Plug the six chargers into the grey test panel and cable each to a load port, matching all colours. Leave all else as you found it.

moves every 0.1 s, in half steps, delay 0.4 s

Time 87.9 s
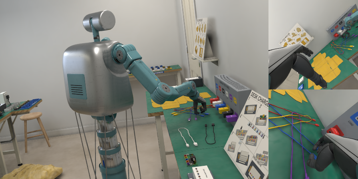C511 R583658733493600497581507558007t518531606i518563608m506544574e523599663 L481568828526597500403526501096t515512623i521394624m504394625e405586839

Re456540538
Re453542545
Re454540551
Re457536558
Re459530562
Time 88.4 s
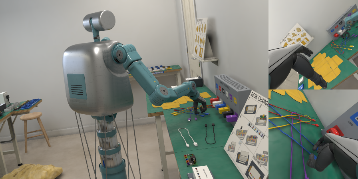C511 R583657733493600498581507558007t518531606i518563608m506544574e520602666 L481568828526597500403526501096t515512623i521394624m504394625e405586839

Re462524564
Re473514549
R500500500
hold
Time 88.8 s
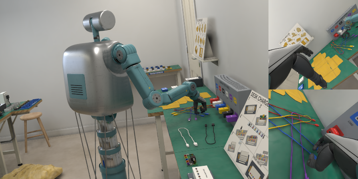C511 R583658733493600498581507558007t518531606i518563608m506544574e510610676 L481568828526597500403526501096t515512623i521394624m504394625e405586839

hold
hold
R500510500
R500520500
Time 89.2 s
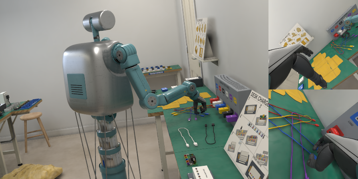C511 R583658733493600498581507558007t518531606i518563608m506544574e505613686 L481568828526597500403526501096t515512623i521394624m504394625e405586839

R498524499
R500520500
R500514500
hold
R498506499
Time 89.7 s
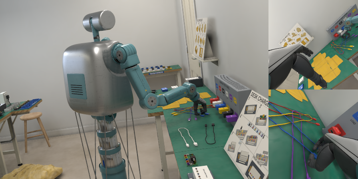C511 R583660733493600497581507558007t518531606i518563608m506544574e505613686 L481568828526597500403526501096t515512623i521394624m504394625e405586839

hold
Rt500503500i500499501
R498508499t500505500i500496501
hold
Ri500496501
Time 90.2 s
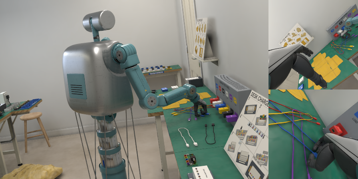C511 R584662733494600498581506558006t518531606i518561607m506544574e505613686 L481568828526597500403526501096t515512623i521394624m504394625e405586839

R495506497t500502500i500496501
Ri500496501
Rt500502500i500496501
Rt500502500i500496501
Rt500503500i500500501
